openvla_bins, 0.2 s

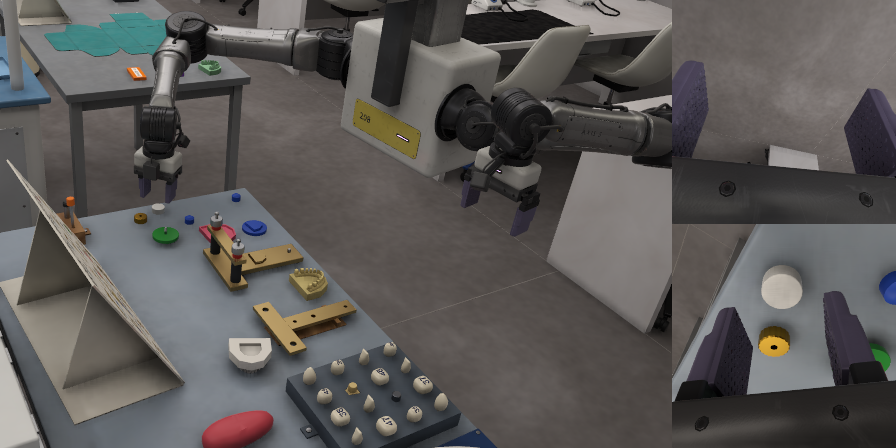R -412 -72 1742, -13 85 52, 97 22 -12, 50. L 265 -20 1258, -13 85 52, -67 -46 58, 94. Base. Camera 948, 13 -85 -52

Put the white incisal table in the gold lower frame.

126 142 140 128 128 128 136 128 128 128 128 128 128 255 128 128 128
